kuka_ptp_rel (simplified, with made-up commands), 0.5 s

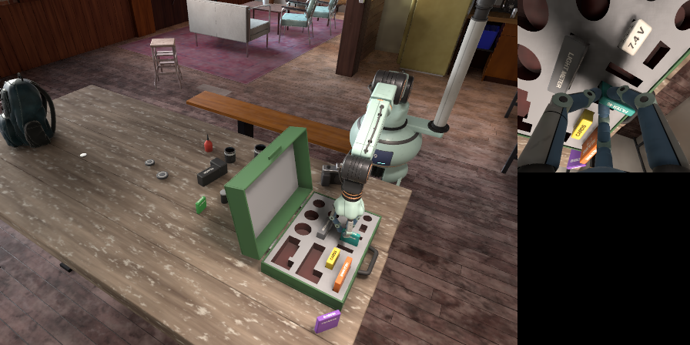R joints -3 56 55 1 61 -87, 648 46 90, 0 2 -100, 1 100 2, 11, tips 0 -12 146, 12 7 146, -12 7 146. Torso joints 275. Base. Camera 1474 195 921, -69 -40 -60, -51 86 1

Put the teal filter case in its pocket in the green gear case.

PTP_REL {A1 0.01, A2 1.16, A3 -0.09, A4 0.01, A5 -1.07, A6 -0.03}
GRIP(0.0)
